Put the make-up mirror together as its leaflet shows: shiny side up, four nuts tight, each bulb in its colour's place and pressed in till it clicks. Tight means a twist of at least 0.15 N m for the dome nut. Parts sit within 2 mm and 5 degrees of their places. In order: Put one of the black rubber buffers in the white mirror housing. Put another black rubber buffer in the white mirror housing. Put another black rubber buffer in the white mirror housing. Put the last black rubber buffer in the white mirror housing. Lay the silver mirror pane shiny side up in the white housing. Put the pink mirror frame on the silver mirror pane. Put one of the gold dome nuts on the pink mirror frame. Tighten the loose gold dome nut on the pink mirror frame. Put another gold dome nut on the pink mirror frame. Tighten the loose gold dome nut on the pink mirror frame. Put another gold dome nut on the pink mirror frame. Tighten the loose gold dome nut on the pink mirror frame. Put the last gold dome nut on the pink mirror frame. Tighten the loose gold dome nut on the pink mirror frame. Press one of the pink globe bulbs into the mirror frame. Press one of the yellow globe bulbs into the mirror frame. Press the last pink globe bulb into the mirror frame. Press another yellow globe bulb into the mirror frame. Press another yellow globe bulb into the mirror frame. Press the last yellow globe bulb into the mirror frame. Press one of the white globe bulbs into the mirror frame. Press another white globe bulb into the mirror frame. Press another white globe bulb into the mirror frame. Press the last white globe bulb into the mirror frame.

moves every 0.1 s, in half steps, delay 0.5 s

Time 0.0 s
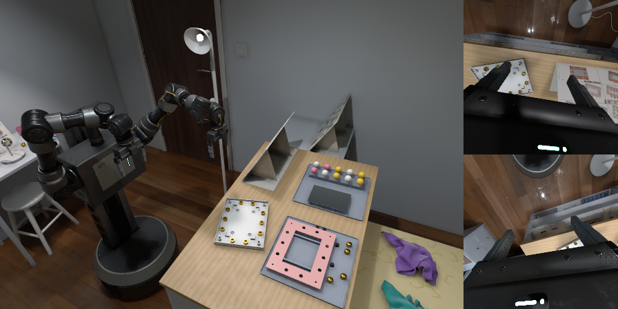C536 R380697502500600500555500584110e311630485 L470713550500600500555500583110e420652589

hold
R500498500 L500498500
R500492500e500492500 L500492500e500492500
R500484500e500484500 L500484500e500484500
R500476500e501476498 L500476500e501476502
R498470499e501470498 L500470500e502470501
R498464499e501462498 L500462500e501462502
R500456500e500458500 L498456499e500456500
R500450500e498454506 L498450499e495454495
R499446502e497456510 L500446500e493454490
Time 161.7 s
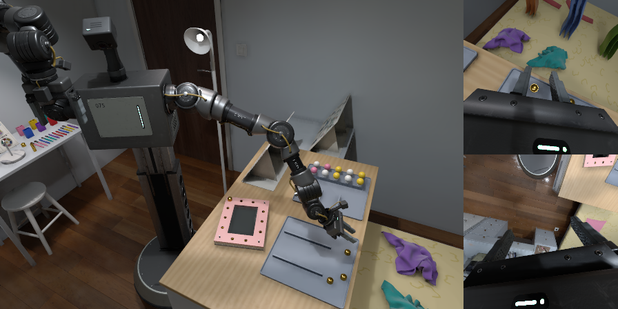C536 R371605437500600500600500499110e318538483 L607751439576562483478501402036e535658487

R500500500
hold
hold
L498520501
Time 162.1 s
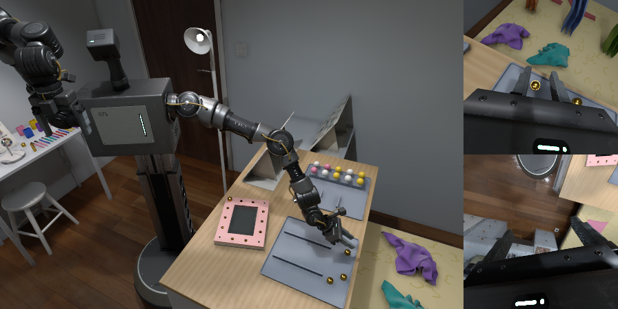C536 R371612437500600500600500499110e318544484 L607758439577562483478500402036e536663488

L498540501502500501500
L498554501
L500556500
L498554501
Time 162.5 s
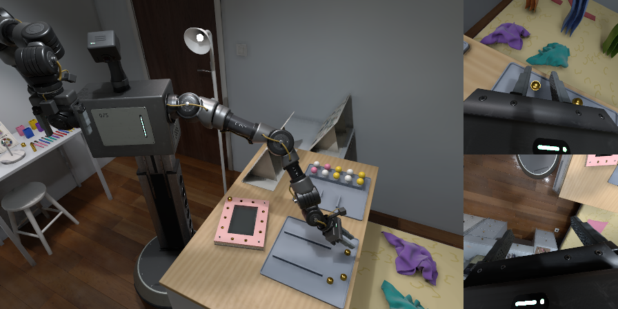C536 R371612437500600500600500499110e319545485 L607758439577562482478500402036e536664488

L498542501
L499522502
hold
L500498500
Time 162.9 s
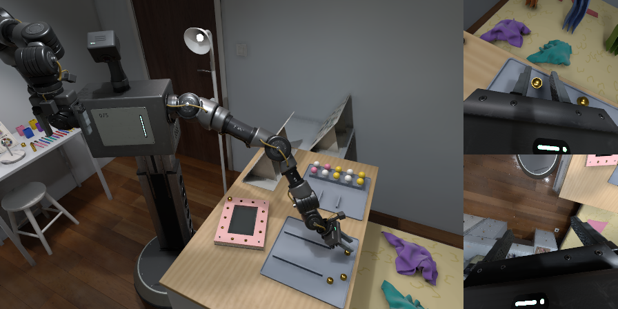C536 R371612437500600500600500499110e319545485 L607766440576562483478501402036e530673484

L500498500500500500476
hold
hold
hold
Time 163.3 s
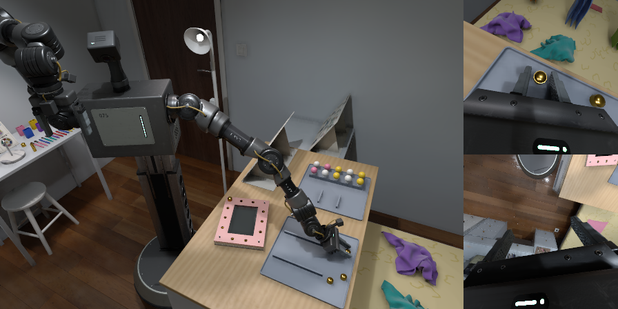C536 R371612436500600500600500499110e319545485 L606774440576562483478501402036e526680481

hold
hold
L500482500
L500462500
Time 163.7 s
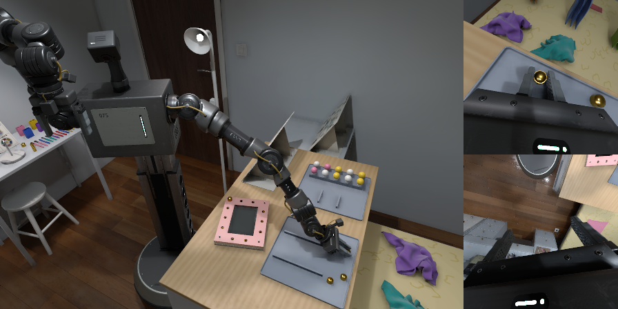C536 R371612437500600500600500499110e319545485 L606773440576562483478501402022e526680481

L500444500
L498438499
L500442500
L500458500
L500478500
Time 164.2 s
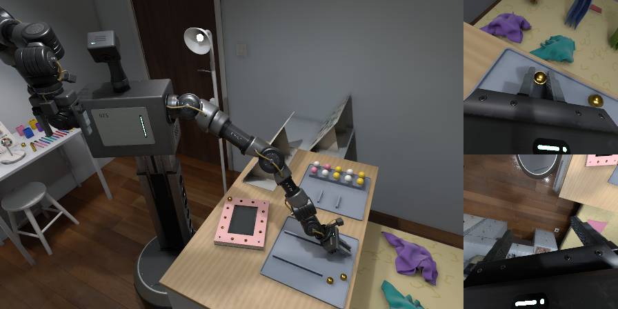C536 R371612436500600500600500499110e319545485 L607770439576562483478501402022e529676483

hold
hold
hold
L500498500
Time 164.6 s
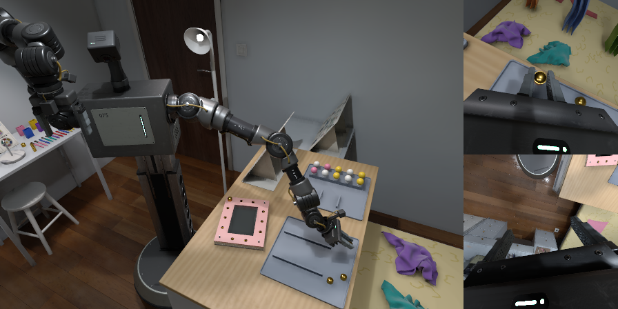C536 R371612437500600500600500499110e319545485 L606759440576562483478500402022e536664488

R498490501e500490500 L500490500e501490498
R498474499e500474500 L500474500e501474498
R500458500e501460502 L500458500e500458500
R499448502e505454505 L499446502e503448503
R499448502e505454505 L498446501e505448504
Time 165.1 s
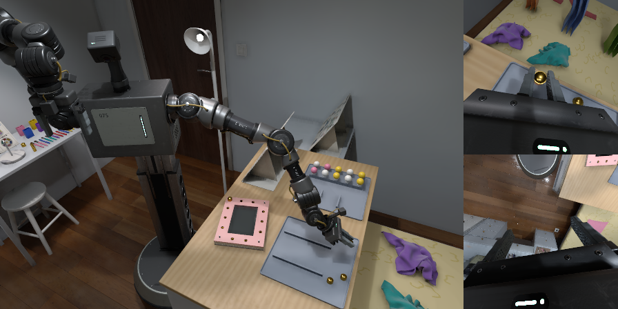C536 R371612437500600500600500499110e319545485 L606758440576562483478501402022e536663488

R498452501e501456502 L500450500e501452502
R500458500e500458500 L498458499e500458500
R501468498e496460493 L498468499e497466495
R499484498e495472490 L500482500e493480494
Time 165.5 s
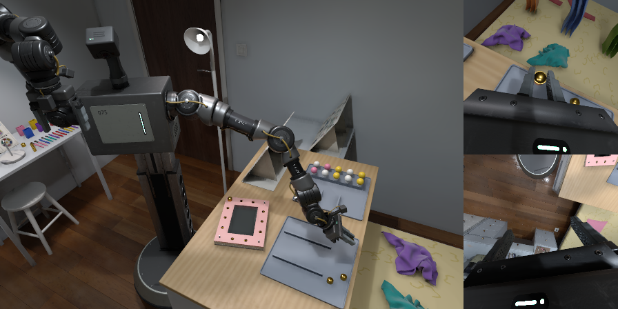C536 R371605436500600500600500499110e319538485 L607751439576562483478501402022e536656488

R498496499
L500500500
hold
hold
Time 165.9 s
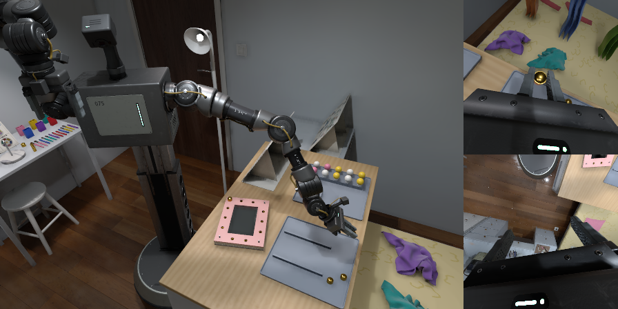C536 R371596437500600500600500499110e319528485 L606741440576562483478501402022e536646488

hold
B500500492
B500500475
L497498497 B500500456
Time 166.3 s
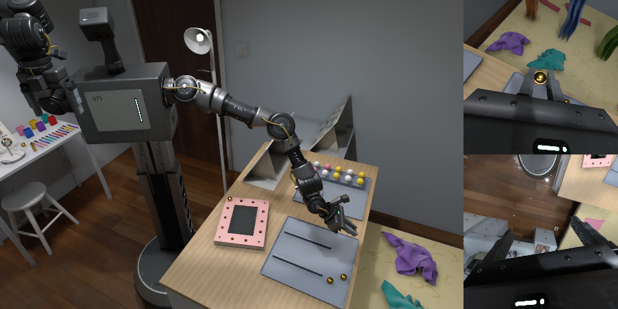C536 R371595436500600500600500499110e319527485 L606740439576562483478501402022e536646488

R492500498 L493498494 B500500445
B500500446
R494500500 L496496499 B500500455
B500500471
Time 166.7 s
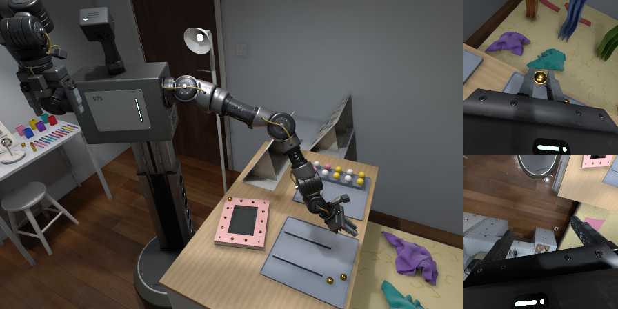C536 R370594437500600500600500498110e317527486 L605740437576562482476500403022e535646484

R507498504 L505500504
R510498503 L509502507
hold
hold
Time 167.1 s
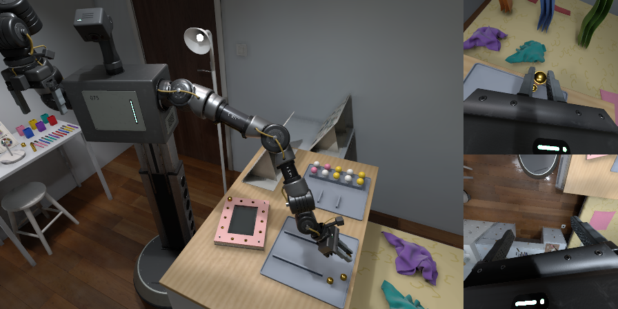C536 R355595440500600500598500483110e311527497 L588740404573562471462501407022e525646461

L496498499
hold
hold
hold
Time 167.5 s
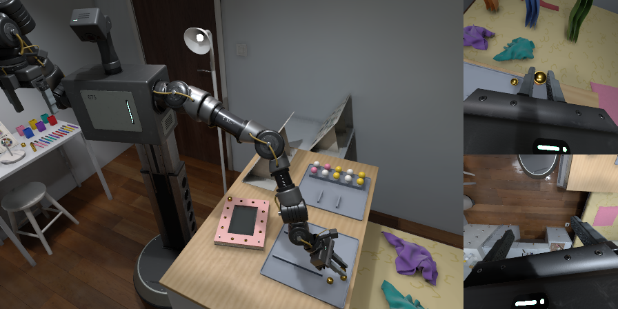C536 R353594441500600500598500479110e311527499 L584740398572562468459501409022e524646459

hold
L480504511501490504500
L454506522499480510500
L428508534498470514500
